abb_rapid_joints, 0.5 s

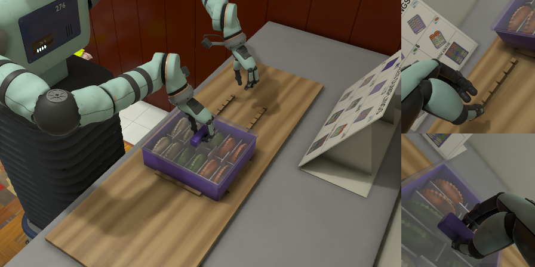R joints 86 22 -78 88 75 -97 119, 519 60 110, -3 2 -100, 100 -2 -3, 16, tips 13 25 104, 18 53 105, 4 54 105. L joints 44 74 -40 111 76 -68 56, 520 299 126, 0 0 -100, -98 20 0, 14, tips 13 -26 104, 17 -53 106, 3 -52 105. Torso joints 245. Base. Camera 928 -603 842, -38 62 -68, 85 53 1
T_ROB_R: MoveAbsJ [86.0,21.5,-77.6,88.2,74.8,-97.5,119.4], vmax, fine, tool0;
T_ROB_R: g_MoveTo 16.1;
T_ROB_R: Set_thumb [13.1,24.9,104.4];
T_ROB_R: Set_index [18.4,53.3,105.1];
T_ROB_R: Set_middle [4.1,54.0,105.2];
T_ROB_L: MoveAbsJ [43.9,74.3,-39.9,111.1,76.1,-68.2,56.5], vmax, fine, tool0;
T_ROB_L: g_MoveTo 13.8;
T_ROB_L: Set_thumb [12.9,-26.2,104.1];
T_ROB_L: Set_index [17.5,-53.0,105.5];
T_ROB_L: Set_middle [3.0,-52.2,105.3];
Set_torso [244.7];
Set_base [0.0,0.0,0.0];

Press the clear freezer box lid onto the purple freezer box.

T_ROB_R: MoveAbsJ [85.8,20.8,-78.6,87.8,73.6,-98.1,120.1], vmax, fine, tool0;
T_ROB_R: g_MoveTo 1.1;
T_ROB_R: Set_thumb [16.1,50.9,93.6];
T_ROB_R: Set_index [17.0,35.3,97.5];
T_ROB_R: Set_middle [3.3,43.9,101.2];
T_ROB_L: g_MoveTo 14.1;
T_ROB_L: Set_thumb [12.9,-26.3,104.1];
T_ROB_L: Set_index [17.5,-52.8,105.5];
T_ROB_L: Set_middle [3.0,-52.3,105.3];
Set_base [0.1,-0.1,0.0];
